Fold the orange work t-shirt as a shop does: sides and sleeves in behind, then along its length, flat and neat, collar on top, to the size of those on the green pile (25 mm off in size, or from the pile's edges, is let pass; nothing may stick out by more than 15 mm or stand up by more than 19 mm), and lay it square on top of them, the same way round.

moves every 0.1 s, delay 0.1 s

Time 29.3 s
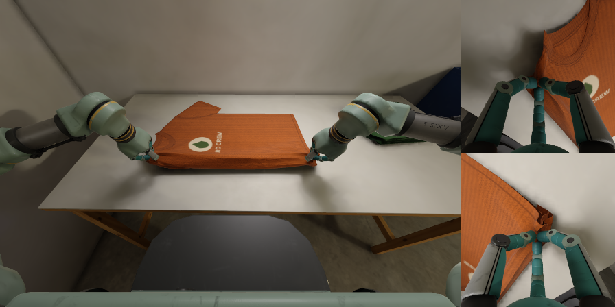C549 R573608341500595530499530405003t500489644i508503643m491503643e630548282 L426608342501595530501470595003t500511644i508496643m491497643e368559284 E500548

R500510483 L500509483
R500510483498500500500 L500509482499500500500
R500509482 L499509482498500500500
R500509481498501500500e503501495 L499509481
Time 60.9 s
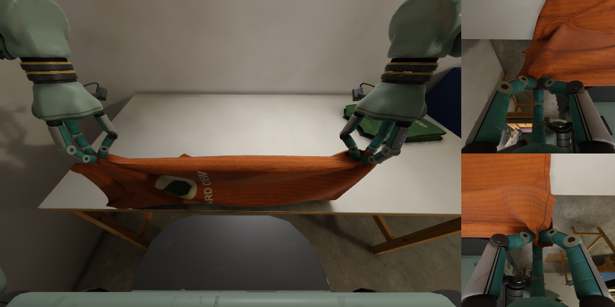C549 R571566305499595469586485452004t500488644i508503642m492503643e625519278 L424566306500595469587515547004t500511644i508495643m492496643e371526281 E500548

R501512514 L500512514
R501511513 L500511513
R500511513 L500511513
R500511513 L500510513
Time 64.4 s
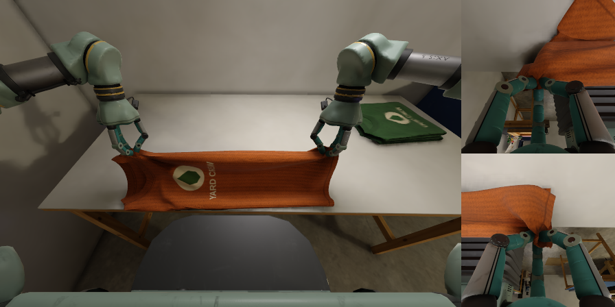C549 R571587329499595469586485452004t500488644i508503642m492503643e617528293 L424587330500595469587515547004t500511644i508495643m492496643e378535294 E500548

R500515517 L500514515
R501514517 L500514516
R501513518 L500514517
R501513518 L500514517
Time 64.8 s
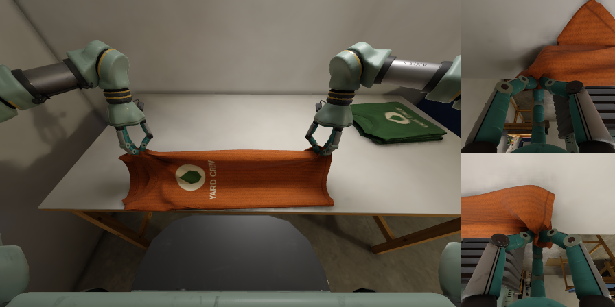C549 R571593335499595469586485452004t500488644i508503642m492503643e614530297 L424592335500595469587515547004t500511644i508495643m492496643e381537297 E500548

R500513519501500499500 L500513518501500500500
R500513520502500500500 L500513518502500500500
R500512520 L500513518
R501511520502500500500 L499512518502500500500
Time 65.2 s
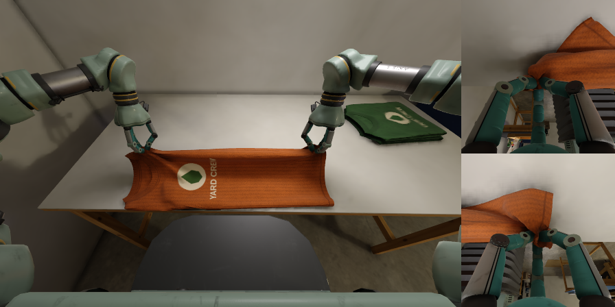C549 R571597341500595470586485452004t500488644i508503642m492503643e611532301 L424597341500595470587515547004t500511644i508495643m492496643e384539301 E500548

R500511520 L500511519502500500500
R500511521502500499500 L500511519
R500511521502500500500 L500511519502500500500
R501510520 L500510518
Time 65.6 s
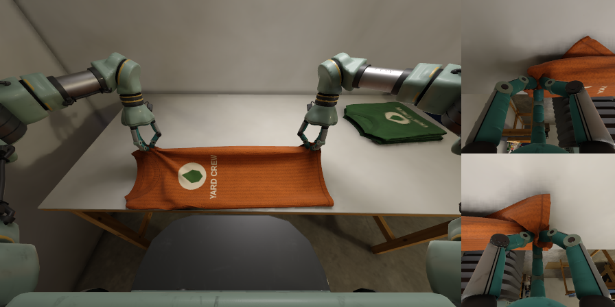C549 R571601348500596471586486452004t500488644i508503642m492503643e607535304 L424601348500596471587514547004t500511644i508495643m492496643e388541304 E500548

R501509519502500500500 L500510518502500501500
R500508518 L500509517
R500508518502500500500 L500508517502500500500
R500507518502500500500 L500507516502500500500
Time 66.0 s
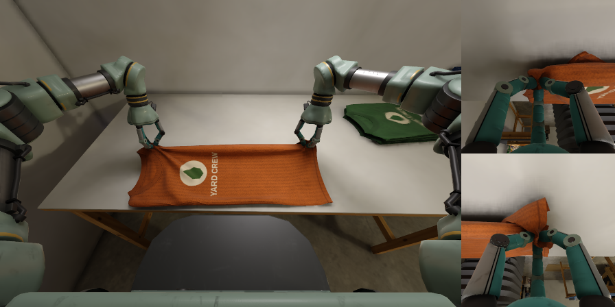C549 R572605355500596473586486451004t500488644i508503642m492503643e602537308 L424605354500596473587514547004t500511644i508495643m492496643e392543307 E500548

R500507517 L500507516502500500500
R500506516502500500500 L500507515
R501506515 L500506514502500500500
R501505514 L500505512
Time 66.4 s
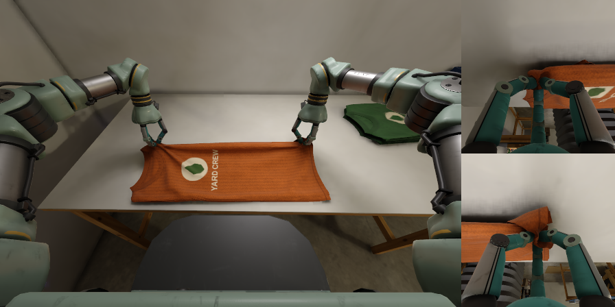C549 R571608361500597474586487451004t500488644i508503642m492503643e598539311 L425608360500597474587513548004t500511644i508495643m492496643e396544310 E500548

R501504512 L500504511
R500502507501500499500 L500503507
R500500503
hold
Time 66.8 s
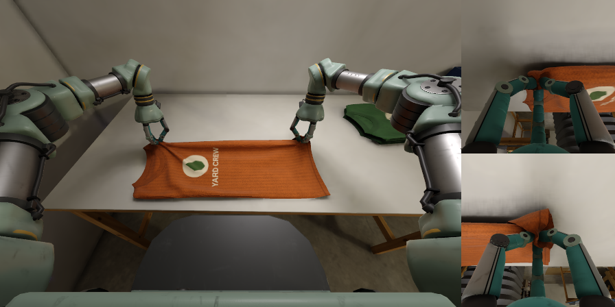C549 R572610366499597475586488451004t500488644i508503642m492503643e593541314 L425610364500597475587512548004t500511644i508495643m492496643e399546312 E500548

hold
hold
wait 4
R500499501 L500499501
R500500504 L500499504
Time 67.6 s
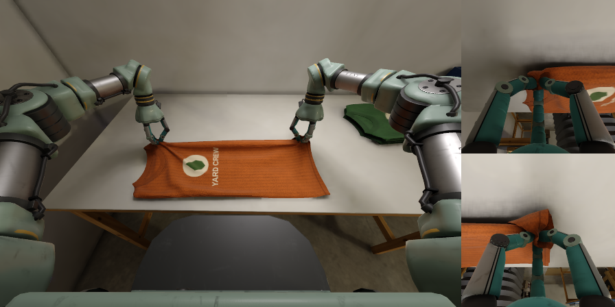C549 R572610366500597475586487451004t500488644i508503642m492503643e593541314 L425610364500597476587512548004t500511644i508495643m492496643e400546312 E500548

R500500507501500500500 L500500506501500500500
R501501509 L500502507
R501502509 L500503508
R500503509 L500503508
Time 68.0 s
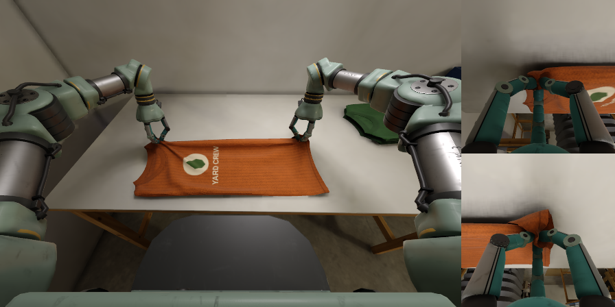C549 R572610369500597476586488451004t500488644i508503642m492503643e591542315 L424611366500597476587512548004t500511644i508495643m492496643e401546313 E500548

R500503509501500500500 L500503508501500500500
R500504508 L500504508
R500504508 L500505508
R501505507501500500500 L500505507502500501500
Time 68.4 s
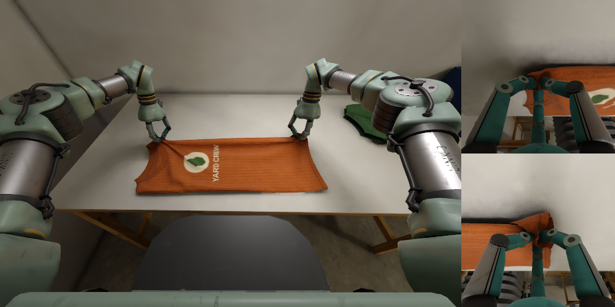C549 R572612372500597477586488451004t500488644i508503642m492503643e586544317 L425612370500597477587511548004t500511644i508495643m492496643e405547315 E500548

R500506506 L500506506
R500507504502500500500 L500506505
R500508503 L500507504501500500500
R500508503 L500507504
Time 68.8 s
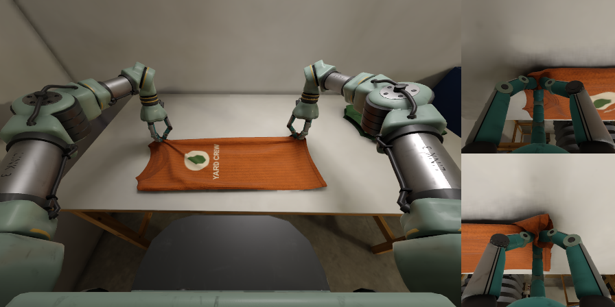C549 R572614375500597477586489451004t500488644i508503642m492503643e583546319 L425615372499598478587511548004t500511644i508495643m492496643e408549317 E500548

R500508502 L500506503501500500500
R500507501 L500506503
R501505500501500500500
hold
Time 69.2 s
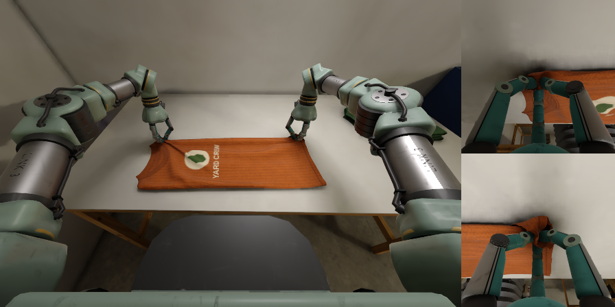C549 R572617377500598478586489451004t500488644i508503642m492503642e581548319 L425617374500598479587511548004t500511644i508495643m492496643e410551318 E500548

hold
R500499497
hold
hold
hold
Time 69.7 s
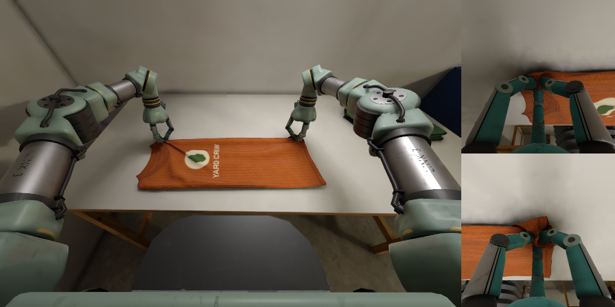C549 R572618377500598479586490451004t500488644i508503642m492503642e581549320 L425618375500598479587511548004t500511644i508495643m492496643e410551318 E500548

hold
R500499495 L500499497
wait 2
R501498497
hold
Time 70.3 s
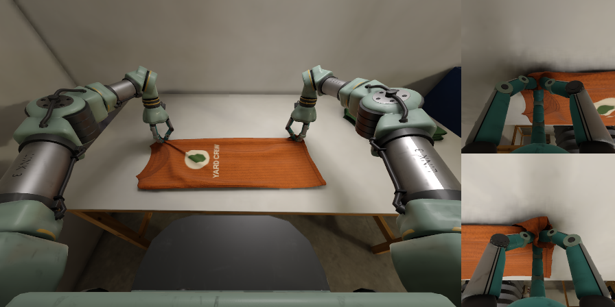C549 R572618377500598479586490451004t500488644i508503642m492503642e582549319 L425618375500598479587511548004t500511644i508495643m492496643e410551318 E500548

hold
R500496496 L500496496
R500494495 L500492494
R500491493 L500489493
R500489492 L500488492
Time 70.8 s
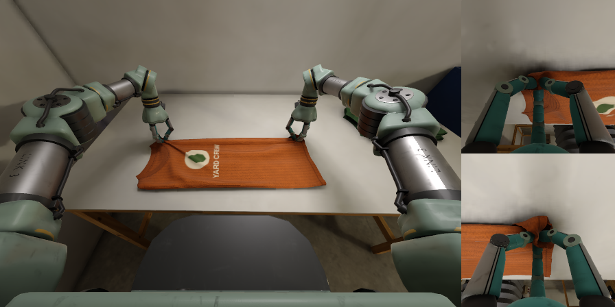C549 R572617376500598479586490451004t500488644i508503642m492503642e583548319 L424617374499598479587511548004t500511644i508495643m492496643e409551317 E500548

R500488492 L500487492
R500488492 L500486491
R500488492 L500486491
R500487491 L500486491
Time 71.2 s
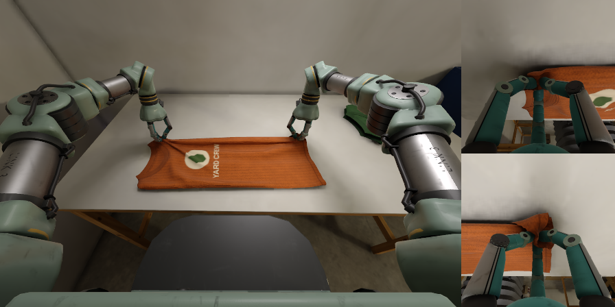C549 R572614374500598479586490451004t500488644i508503642m492503642e586545318 L425613372499598479587511548004t500511644i508495643m492496643e406548316 E500548

R500486491 L500485491
R500486490 L500483490
R500485490 L500483490
R500485490 L500483489
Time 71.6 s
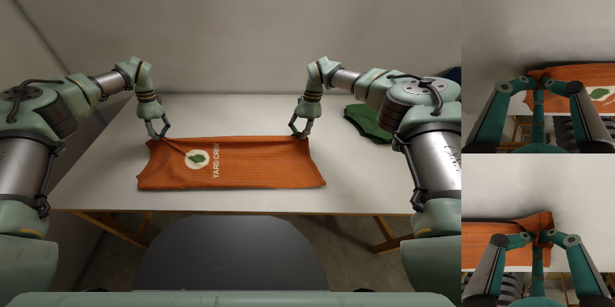C549 R572610372500598479586490451004t500488644i508503642m492503642e589542316 L425608369499598479587511548004t500511644i508495643m492496643e403545314 E500548

R501485489 L500482489
R500485489 L500482488
R500485489 L500482489
R500485490 L500483491
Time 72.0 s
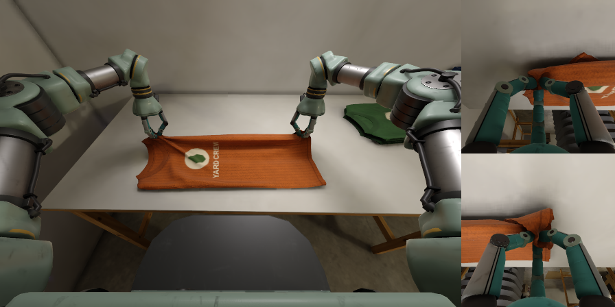C549 R572605369500598479586490451004t500488644i508503642m492503642e592539314 L425603366499598479587511548004t500511644i508495643m492496643e400542312 E500548

R500485491 L500485493
R500487493 L500486496
R500489496 L500488500
R500490499 L500489504
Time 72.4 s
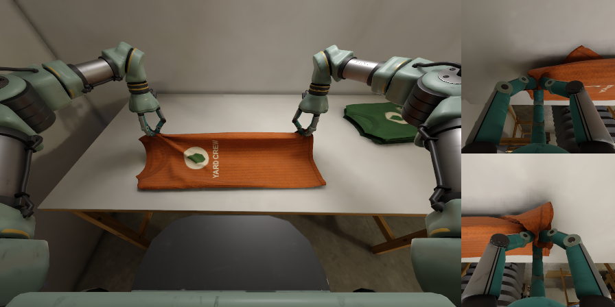C549 R572601367500598479586490451004t500488644i508503642m492503642e595536312 L425598365499598479587511548004t500511644i508495643m492496643e398539311 E500548

R500491503 L500490507
R500492506 L500491509
R501493508 L500492511
R500494508 L500494511
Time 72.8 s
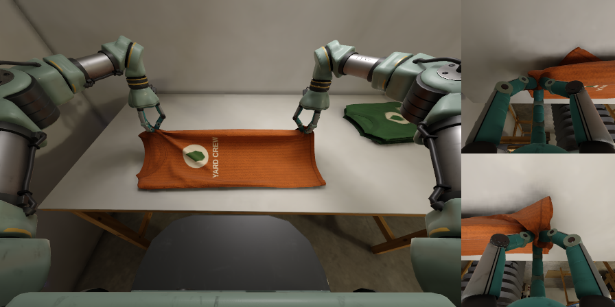C549 R572599368500598479586490451004t500488644i508503642m492503642e593534312 L425596367500598479587511548004t500511644i508495643m492496643e401537312 E500548

L500495507
R500497502 L500497503501500500500
hold
hold
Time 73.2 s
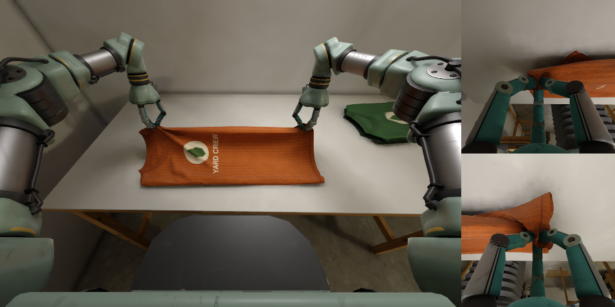C549 R572598370500598479586490451004t500488644i508503642m492503642e590534314 L425594370500598479587511548004t500511644i508495643m492496643e405536314 E500548

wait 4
R501499499
hold
hold
hold
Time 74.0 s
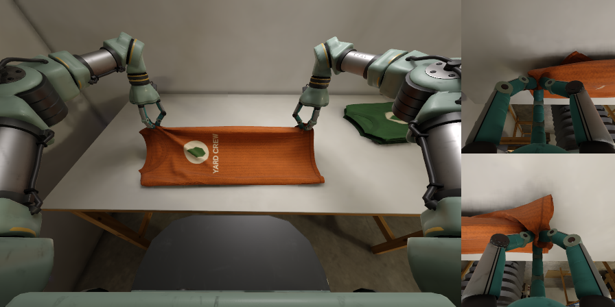C549 R572597371500598479586490451004t500488644i508503642m492503642e590534314 L425595370500598479587510548004t500511644i508495643m492496643e405536314 E500548

R500499498
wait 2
R500497495499500500500 L500497496499500500500
R500496493498500500500 L500496493
R500494490497500500500 L500495491498500500500
R500494489496500500500 L499495490498500500500
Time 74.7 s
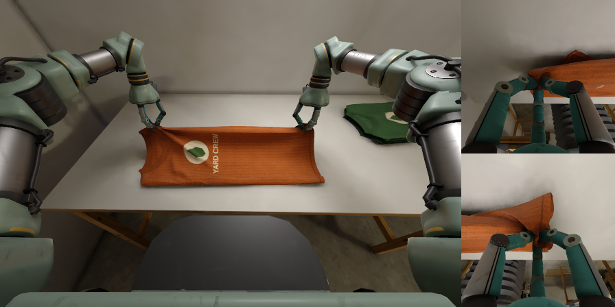C549 R572597370500597478586489451004t500488644i508503642m492503643e590534314 L425594369500598479587511548004t500511644i508495643m492496643e404536314 E500548

R500493489496500500500 L499495489498500500500
R500493488496500500500 L500495489498500500500
R500493488496500500500 L500496488498500500500
R500494487495501500500 L500495488497500500500
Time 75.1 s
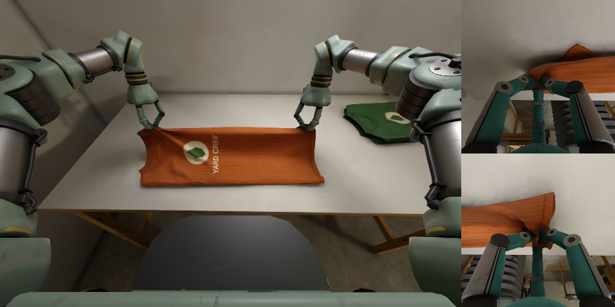C549 R572595367500596473586487451004t500488644i508503642m492503643e590532314 L425593366500597476587512548004t500511644i508495643m492496643e403535312 E500548

R500495486495501500500 L500496487497500500500e498504500
R500496486495500500500 L500496487497500500500e498503500
R500496485495500500500 L500497487497500500500
R500496485494500500500 L500497487
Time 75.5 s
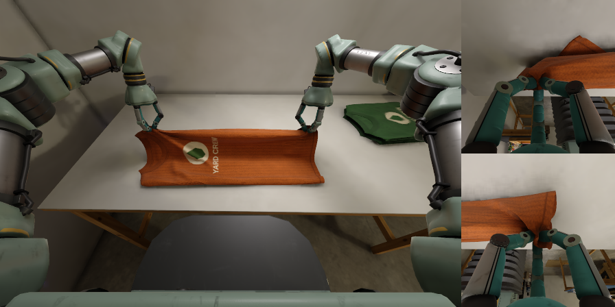C549 R572594363499595468586484452004t500488644i508503642m492503643e591531313 L425592362500596473587513547004t500511644i508495643m492496643e401535311 E500548

R500497484494500500500 L500497486497500500500
R500498484494500500500 L500498484497500500500
R500499482494500500500 L500499483496500500500
R500500480495500500500 L499500482497500500500
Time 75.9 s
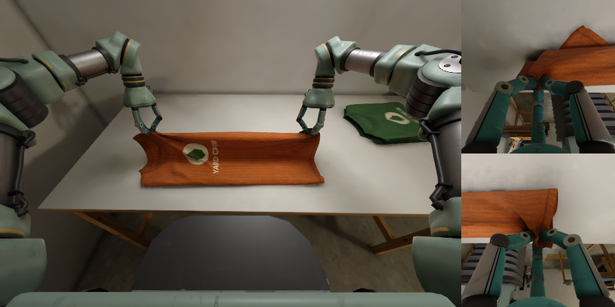C549 R572594358499592462586481453004t500488644i508503642m492503643e592531312 L425592358500595470587515547004t500511644i508495643m492496643e398535310 E500548

R500500479495500500500 L500500481496500500500
R500500478494500500500 L500500481496500500500
R500501480494500500500 L500500483496500500500
R501502482494500500500 L500501486497500500500
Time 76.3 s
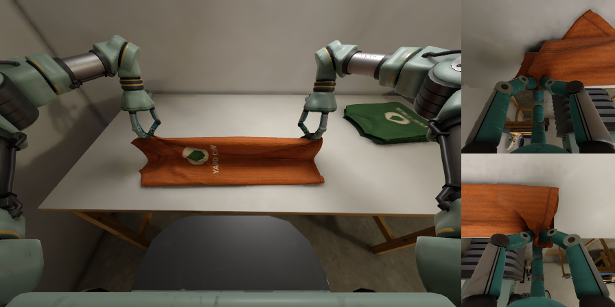C549 R571594351499590456586478454004t500488644i508503642m492503643e595530311 L424592352500594466587517546004t500511644i508495643m492496643e395535308 E500548

R500502487495500500500 L500502490497500500500
R500503491495500500500 L500503494
R500507496 L500507498498500500500
R500511500 L500511501
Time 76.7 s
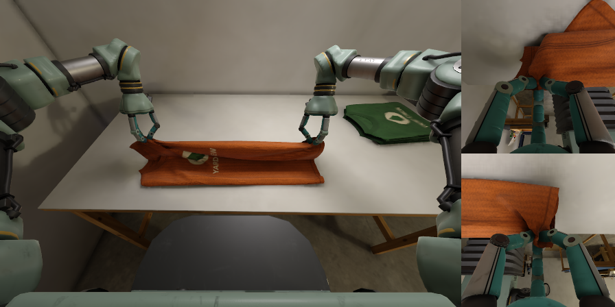C549 R572595347499587451586476456004t500488644i508503642m492503643e596531310 L424593350500593463587518546004t500511644i508495643m492496643e394535307 E500548

R500514504 L500514503
R500515506m521489485 L500514504
R500514508501500500500 L500512505
R500511509502500499500 L500510507501500500500
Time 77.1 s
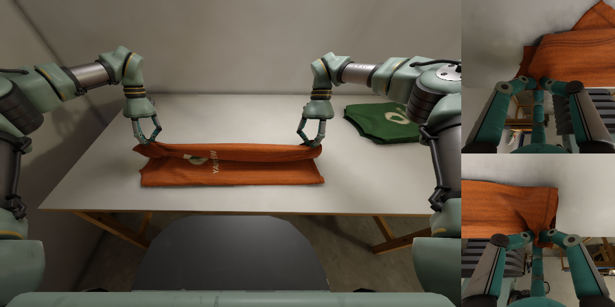C549 R572600349499587450586475456004t500488644i508503642m492503643e594534312 L424598351500593462587519546004t500511644i508495643m492496643e395538308 E500548

R500508511503500500500 L500508509502500500500
R500507512503500500500 L500507510
R501506513503500500500 L500506511502500500500
R501505514503500500500 L500505513
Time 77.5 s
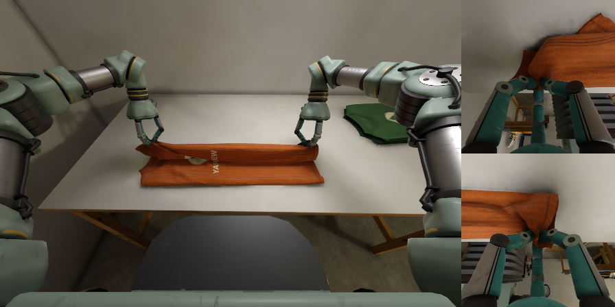C549 R572603353499588452586476455004t500488644i508503642m492503643e592536314 L424601354500593464587518546004t500511644i508495643m492496643e397540310 E500548

R501504514503500500500 L500504513502500501500
R500503514504500500500 L500503513
R500502513504500499500 L501502512502500500500
R500500513505500499500 L500501512503500500500
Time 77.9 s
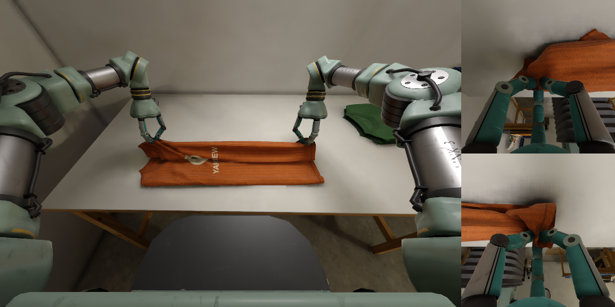C549 R572605359499589455586478455004t500488644i508503642m492503643e587539316 L424603359499594465587518546004t500511644i508495643m492496643e400541312 E500548

R500500512505500500500 L500500511503500500500
R500499512505500500500 L500500511503500500500
R500500511505500500500 L500500510503500500500
R501500511505500500500 L500500510503500500500
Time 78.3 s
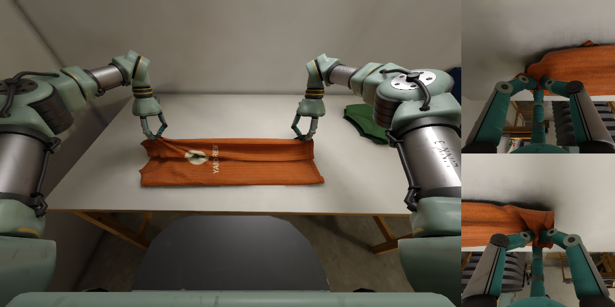C549 R572605363499592460586480453004t500488644i508503642m492503643e584540317 L424603363500595468587516547004t500511644i508495643m492496643e404541314 E500548

R500500510505500500500 L500499510504500500500
R500499510505500500500 L500499509
R500499510505500500500 L500499509503500500500
R500499509505500500500 L500499508503500500500
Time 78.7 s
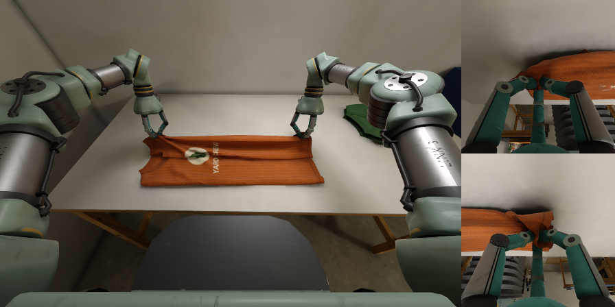C549 R572606368499594465586483452004t500488644i508503642m492503643e582540318 L424604367500596471587514547004t500511644i508495643m492496643e406542315 E500548

R501499509505500500500 L500499508503500500500
R501499508504500499500 L500499508503500500500
R500498507504500499500 L500499507
R500498506 L501498506502500500500
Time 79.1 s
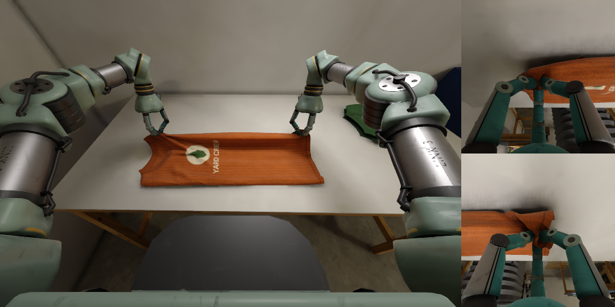C549 R572606372500595470586485452004t500488644i508503642m492503643e581541319 L424604371500597474587513548004t500511644i508495643m492496643e408542316 E500548

R500499504503500500500 L500498503502500501500
hold
L500499499
hold
